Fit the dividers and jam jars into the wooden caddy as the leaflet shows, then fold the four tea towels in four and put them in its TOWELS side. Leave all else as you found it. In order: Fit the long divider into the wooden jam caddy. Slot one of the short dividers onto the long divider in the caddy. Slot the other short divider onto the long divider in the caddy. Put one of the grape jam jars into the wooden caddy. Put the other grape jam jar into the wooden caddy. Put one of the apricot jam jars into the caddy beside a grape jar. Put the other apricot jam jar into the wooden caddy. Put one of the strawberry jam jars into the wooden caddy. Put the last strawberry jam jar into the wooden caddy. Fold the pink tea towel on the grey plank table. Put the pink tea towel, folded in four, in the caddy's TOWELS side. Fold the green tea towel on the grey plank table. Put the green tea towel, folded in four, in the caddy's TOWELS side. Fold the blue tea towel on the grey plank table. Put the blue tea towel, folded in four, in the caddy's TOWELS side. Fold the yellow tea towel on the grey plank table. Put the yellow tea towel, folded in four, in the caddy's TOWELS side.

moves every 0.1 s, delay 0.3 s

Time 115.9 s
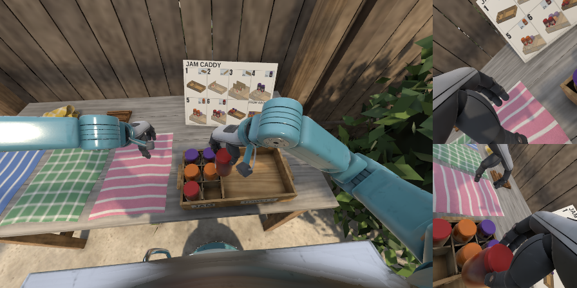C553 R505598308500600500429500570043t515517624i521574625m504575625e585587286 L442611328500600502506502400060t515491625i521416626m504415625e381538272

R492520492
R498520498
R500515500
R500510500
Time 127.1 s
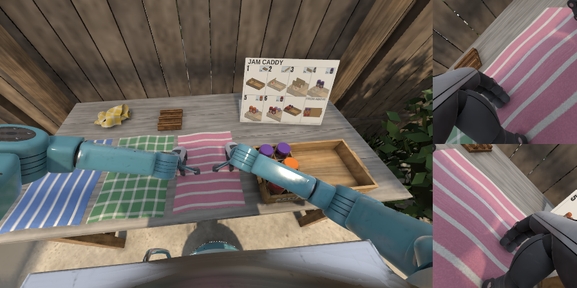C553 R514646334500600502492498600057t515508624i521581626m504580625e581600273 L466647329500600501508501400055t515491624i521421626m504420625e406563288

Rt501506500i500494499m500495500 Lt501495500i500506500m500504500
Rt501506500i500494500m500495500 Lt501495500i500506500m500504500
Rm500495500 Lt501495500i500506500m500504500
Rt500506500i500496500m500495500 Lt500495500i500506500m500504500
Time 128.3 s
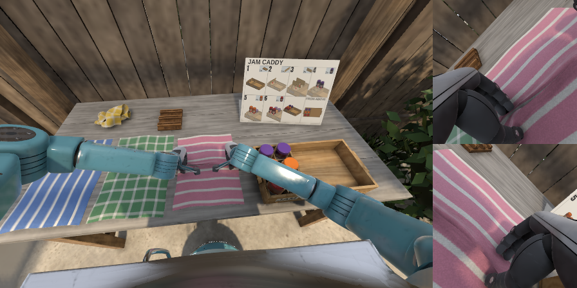C553 R514646334500600502492498600031t515516624i521562626m504562625e581600273 L466647329500600501508501400026t515479625i521440625m504436625e406563288

Rt500508500i500493500m500494500 Lt500493500i500506500m500505500
Rt500508500i500493499m500494500 Lt500493499i500506499m500505500
Rt500508500i500492498m500494500 Lt500492499i500507498m500505500
Rt500508499m500494499 Lt500493499m500505500
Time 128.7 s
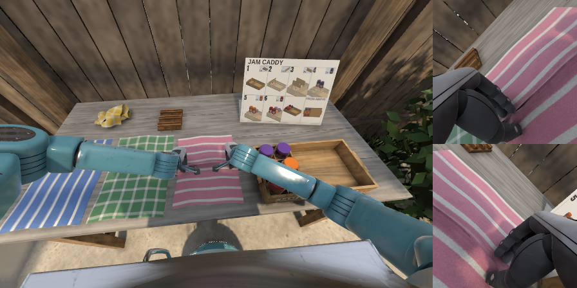C553 R514646334499600502492498600022t515520625i521556626m504557626e581600273 L466647329500600501508501400016t515474625i521446626m504440625e406563288

Rt500509499m500495499 Lt500494500m500505500
Rt500508500 Lt500494500m500505500
Rt500507500 Lt500499500m500505500
Rt501508498i499495498m501497499 Lt501492498m500502499
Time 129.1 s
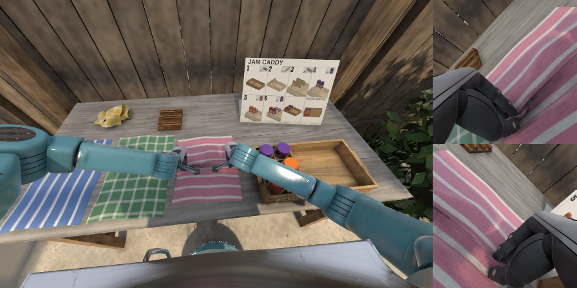C553 R514646334499600502492498600007t515526625i521548625m504550626e581600273 L466647329500600501508501400004t515468624i521451625m504447625e406563288

Rt502521493i498488495m501493497 Lt502479493i499511496m501506497
Rt504531486i497481490m501490494 Lt504467486i498519491m501509494
Rt504534485i497479489m501489494 Lt504464483i497521489m501511494
Rm501490494 Lt504464483i496521489m501512494
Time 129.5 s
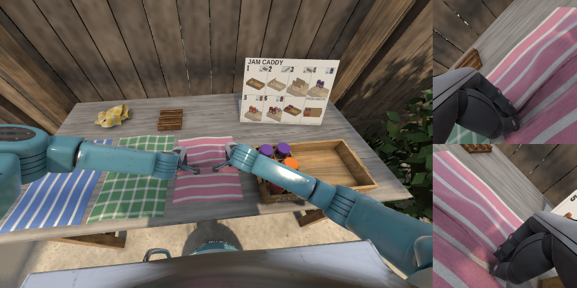C553 R514646334499600502492498600000t515532625i521547624m504547625e581600273 L466647329500600502508502400002t515468625i521451625m504450626e406563288

hold
Rt504534485
Lt504463483i497522488
Lm503511494
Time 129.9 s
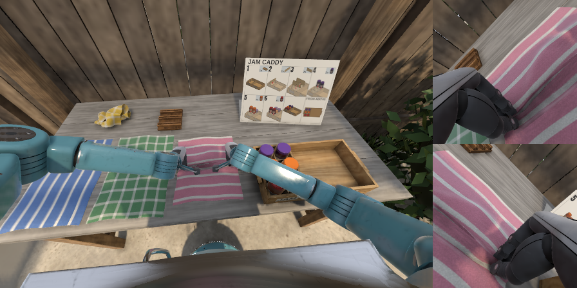C553 R514646334499600502492498600000t515532624i521546624m505545625e581600273 L466647329500600502508502400000t515465625i521452625m504451625e406563288

hold
hold
hold
hold
hold
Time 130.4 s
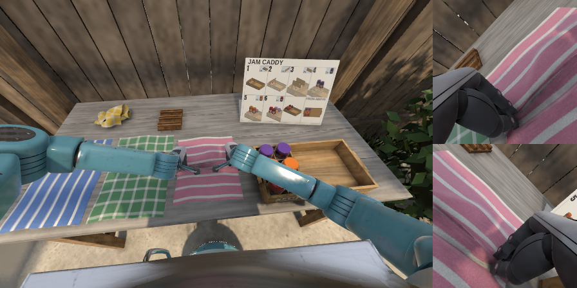C553 R514646334499600502492498600000t515532624i521546624m504545625e581600273 L466647329500600502508502400000t515465625i521451625m504451626e406563288

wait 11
R501498501 L499498501
R501493502t504534484 L499492502
R501484504 L499484503
R500477504 L500477504
R500472506 L499472505e496481503
R499470508 L499469508e496478504
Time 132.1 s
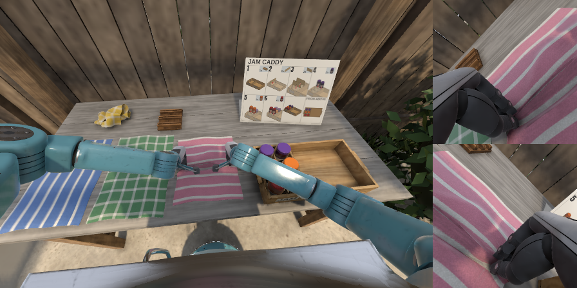C553 R514645334500600502492498600000t515533624i521546624m504545625e581600272 L465645329500600501508501400000t515465625i521451625m505451626e405562287

R499469511 L499469511e497479503
R499470513 L499471513e497481502
R498470516 L498471516e498481502
R499472517 L498472517
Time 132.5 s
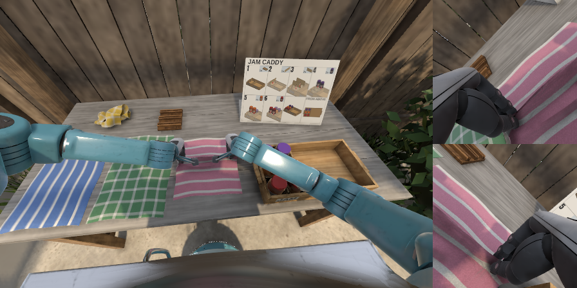C553 R514634337500600502492498600000t515533624i521546624m504545625e581598276 L465634331500600502508502400000t515465625i521451625m505451626e403555288

R499472518 L498472518
R498472518 L498472518
R498473519 L498473519
R499474521 L498474521
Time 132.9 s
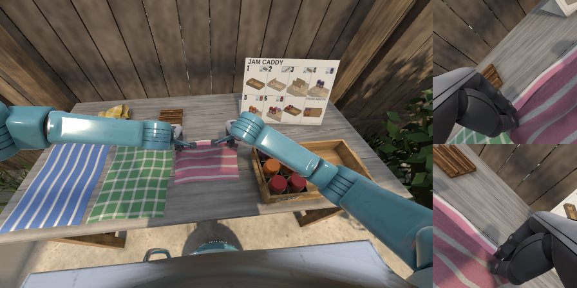C553 R514622343500600502492498600000t515533624i521546624m504545625e578593283 L465622338500600501508501400000t515465625i521451625m505451626e402547289

R498478523 L499478523e506486504
R498482526 L498482526e507488504
R498487525 L498487525e508492504
R498490522 L498490522
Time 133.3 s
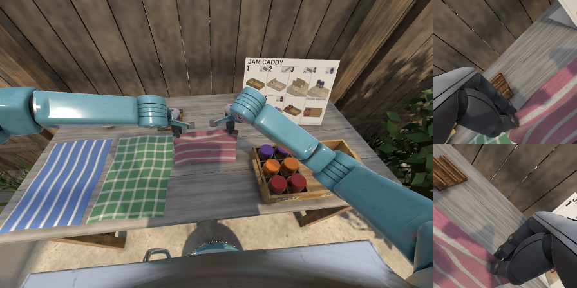C553 R513611351500600502492498600000t515533624i521546624m504545625e575587290 L464611346500600501508501400000t515465625i521451625m505451626e402541290

R499493517 L498493517
R499496512 L499495512
R500498506
hold
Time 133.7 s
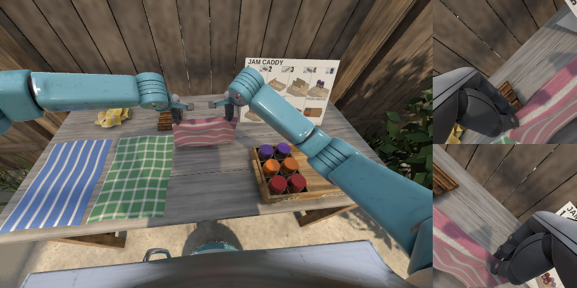C553 R512605361500600502492498600000t515533624i521546624m504545625e570582295 L463605356500600501508501400000t515465625i521451625m505451626e406537292

hold
hold
hold
hold
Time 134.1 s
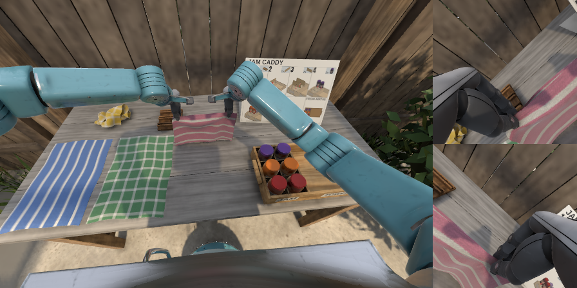C553 R512604364500600502492498600000t515533624i521546624m504545625e569580296 L463604359500600501508501400000t515465625i521451625m505451626e407537292

hold
hold
hold
hold
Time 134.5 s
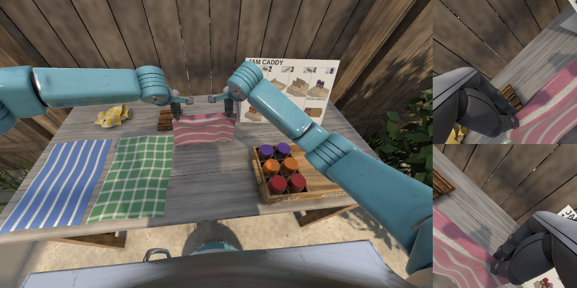C553 R512604364500600502492498600000t515533624i521546624m504545625e569580296 L463604359500600501508501400000t515465625i521451625m505451626e407537292

hold
hold
hold
hold
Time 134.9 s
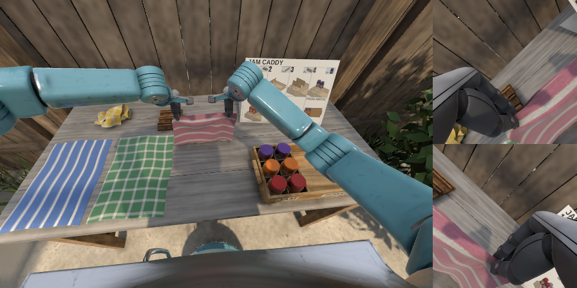C553 R512604364500600502492498600000t515533624i521546624m504545625e569580296 L463604359500600501508501400000t515465625i521451625m505451626e407537292

hold
hold
hold
hold
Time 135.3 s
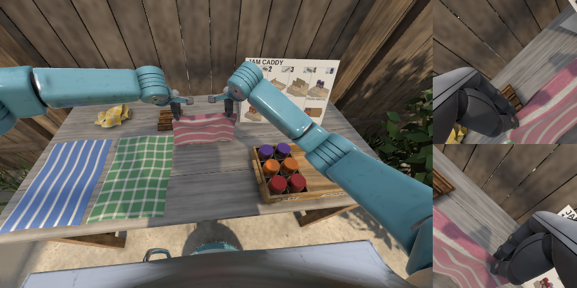C553 R512604364500600502492498600000t515533624i521546624m504545625e569580296 L463604359500600501508501400000t515465625i521451625m505451626e407537292

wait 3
R500502497 L500502497
R501504492 L500504493501500500500
R502507487501500500500 L501507487
R502509483502500500500e512509492 L502510482502500500500
R502512479502500500500 L502513479
R502515477502500500500 L501515477502499500500
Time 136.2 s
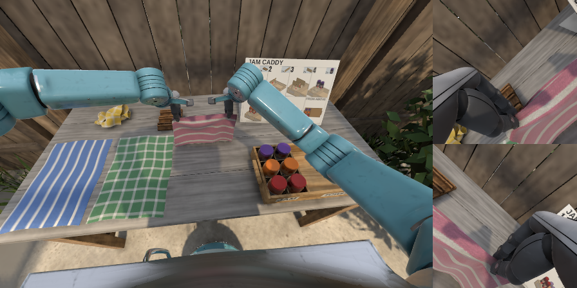C553 R512605363500600502492498600000t515533624i521546624m504545625e570581295 L463604357500600502508502400000t515465625i521451625m505451626e406538292

R502517476502500500500 L502516476503500500500e495507497
R502518477503500500500 L502517477503500501500
R502518477503500501500 L502518478503500501500
R502519478503500501500 L501520478502500500500
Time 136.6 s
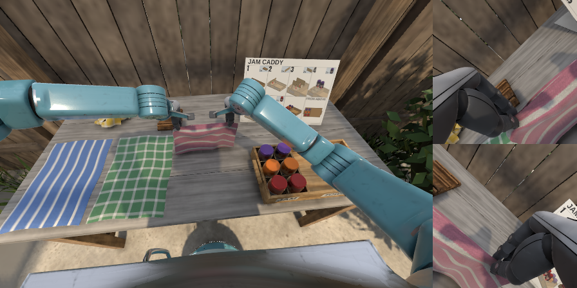C553 R513609355500600505492495600000t515533624i521546624m504545625e574586291 L464609349500600505508505400000t515465625i521451625m505451626e403540290

R502520478503500500500 L502520478503500500500
R502520479503500500500 L502520479503500500500
R502520479502500500500 L502520479503500501500
R502520480502500500500 L501520480503500501500e501514498
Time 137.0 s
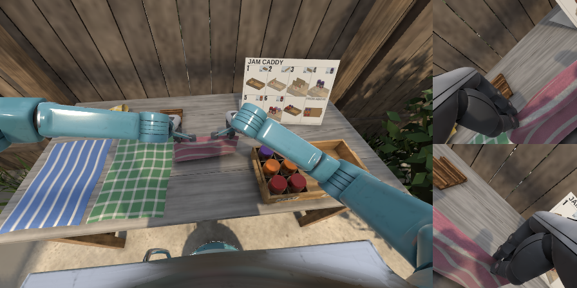C553 R513617345499600510492490599000t515533624i521546624m504545625e579592284 L465617340499600509508509401000t515465625i521451625m505451626e401545289

R502521480503500500500 L501521480502500500500e502514498
R501522481 L502522481502500500500e503516498
R502522481502500500500 L502522481502500500500e503519497
R502522482502500500500 L502522481502500500500e504519497
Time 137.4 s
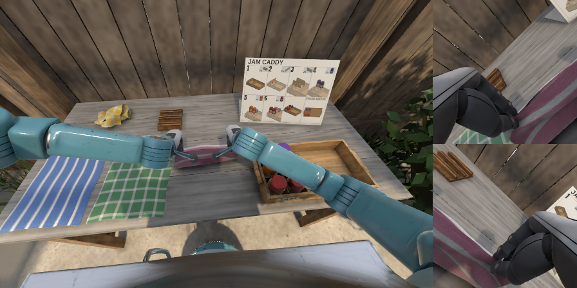C553 R514625337499599513492486599000t515533624i521546624m504545625e583597276 L465625331499599514508514401000t515465625i521451625m505451626e401552288

R502522481502500500500 L501522481502500500500e504519496
R501521482502500501500 L501522482503500500500e505518496
R501519483502500500500 L501520484
R502517486502500500500 L501516486502500501500
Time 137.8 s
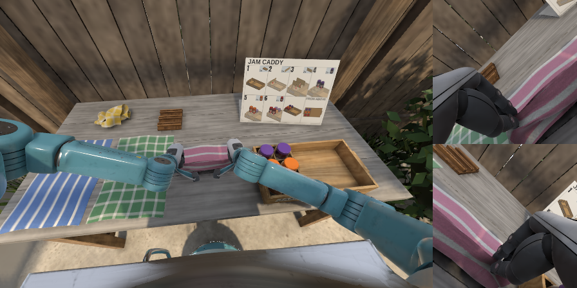C553 R515634329499599517492483598000t515533624i521546624m504545625e586601269 L466634323499599517508517402000t515465625i521451625m505451626e402559287

R501513490 L501512490
R501508494501500500500 L501508493
R500504497 L500504497
hold
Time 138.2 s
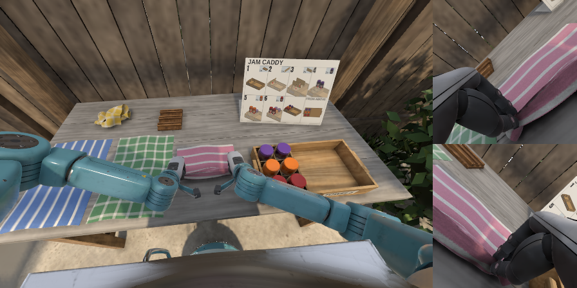C553 R515642322498598520492480598000t515533624i521546624m504545625e587603262 L466642317498598520508520402000t515465625i521451625m505451626e404566285

hold
hold
R500495504501500500500e501498506 L499496504501500500500
R500489509502500500500 L499490509502500500500
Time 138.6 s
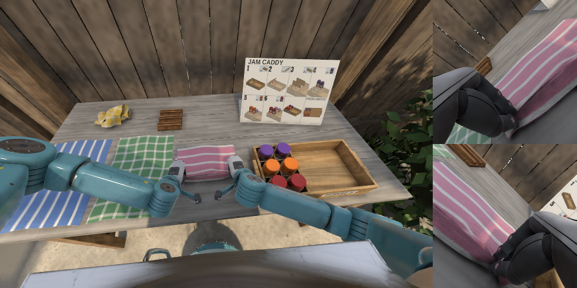C553 R515644320498598521492479597000t515533624i521546624m504545625e588604261 L467644315498598520508520402000t515465625i521451625m505451626e405568285

R499482515503500500500 L498482515504500500500
R498477518504500501500 L498476520505500500500e497484505
R498471523506500501500 L498471524505500500500e497480506
R498467526506500501500 L498468527506500501500e497479505
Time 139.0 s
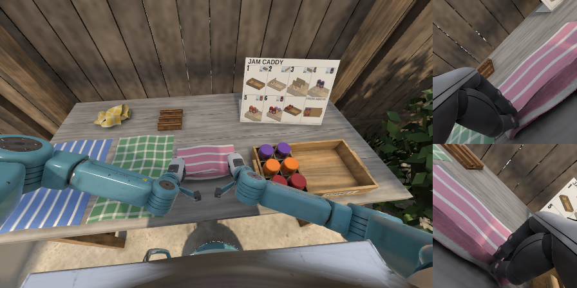C553 R515641323498597523492477597000t515533624i521546624m504545625e588603262 L467641317498598522508522403000t515465625i521451625m505451626e405567285

R498465528506500500500 L497466529506500501500e496480504
R498465528507500500500 L497466529507500501500e496480504
R498468529507500501500 L497468530507500500500e497481503
R497469531507500501500 L497469532507500500500
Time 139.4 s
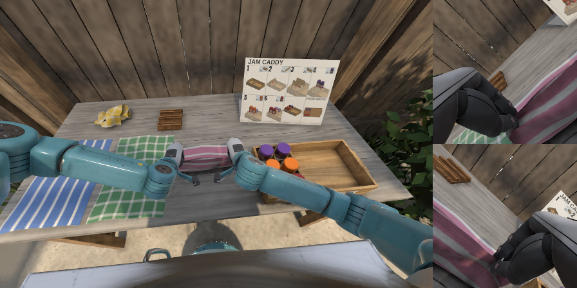C553 R514629333497595530492470595000t515533624i521546624m504545625e587601268 L466629328497595530507530405000t515465625i521451625m505451626e403560287

R497474534507500501500 L497474534507500501500
R497479537507500500500 L497479537507500501500
R497482539507500500500e492489518 L497480540507500500500e505490505
R497482538507500501500e492488517 L496482539507500500500e506490505
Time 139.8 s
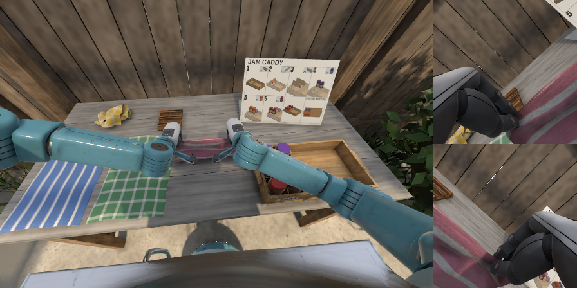C553 R513616346497592539493461592000t515533624i521546624m504545625e584597276 L464616341497592539507539408000t515465625i521451625m505451626e402552288

R497484535507500501500e492490514 L497484535507500501500e506493504
R498486529506500501500e492492511 L497486529506500501500e506496504
R498490521504500501500 L498489522505500500500
R499493515503500500500 L498493515
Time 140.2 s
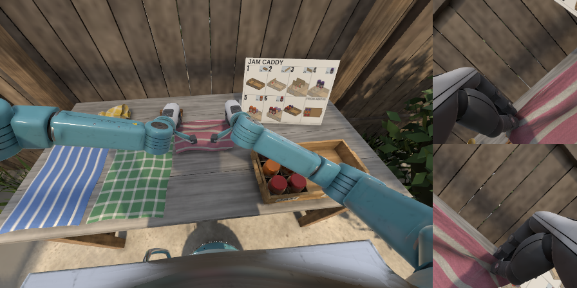C553 R512608362496588548493452587000t515533624i521546624m504545625e581592283 L463608358496588548507548412000t515465625i521451625m505451626e403548290

R500497507 L499497507
R500499502501500500500
hold
L500500500
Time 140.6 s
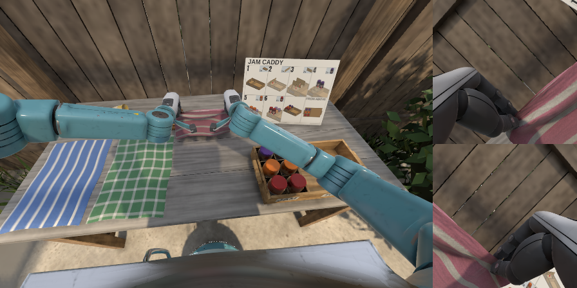C553 R511604370496585552493447585000t515533624i521546624m504545625e578590287 L462604366496585552507552415000t515465625i521451625m505451626e405546291

hold
hold
hold
hold
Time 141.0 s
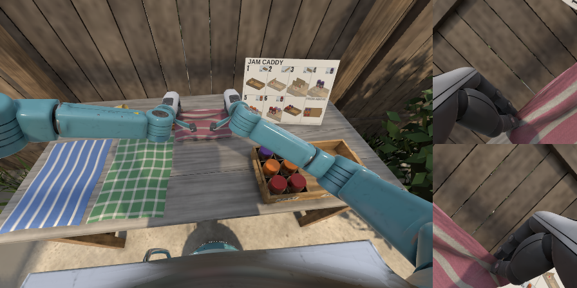C553 R511604370496585553493447584000t515533624i521546624m504545625e578590287 L462604366496585552507553415000t515465625i521451625m505451626e405546291

hold
hold
hold
hold
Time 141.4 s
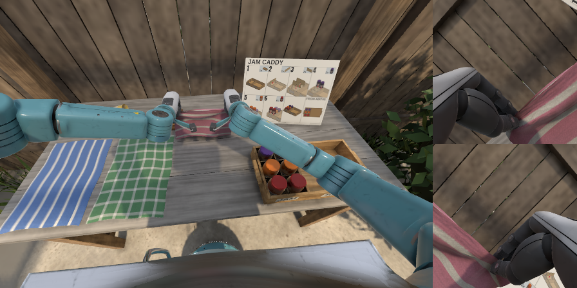C553 R511604370496585553493447584000t515533624i521546624m504545625e578590287 L462604366496585552507553415000t515465625i521451625m505451626e405546291

hold
hold
hold
hold
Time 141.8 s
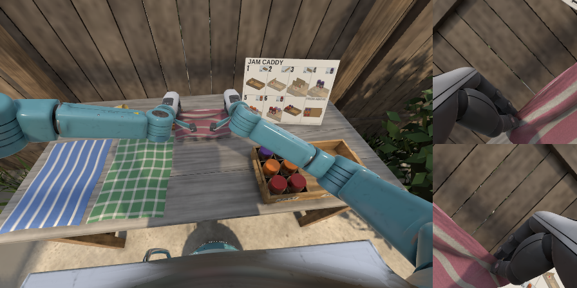C553 R511604370496585553493447584000t515533624i521546624m504545625e578590287 L462604366496585552507552415000t515465625i521451625m505451626e405546291

hold
hold
hold
hold
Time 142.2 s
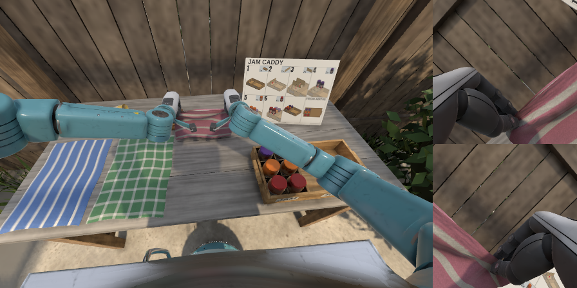C553 R511604370496585553493447584000t515533624i521546624m504545625e578590287 L462604366496585552507552415000t515465625i521451625m505451626e405546291

hold
hold
hold
hold
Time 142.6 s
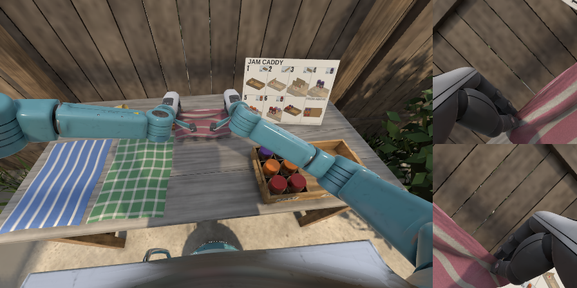C553 R511604370496585553493447584000t515533624i521546624m504545625e578590287 L462604366496585552507552415000t515465625i521451625m505451626e405546291

hold
hold
hold
hold
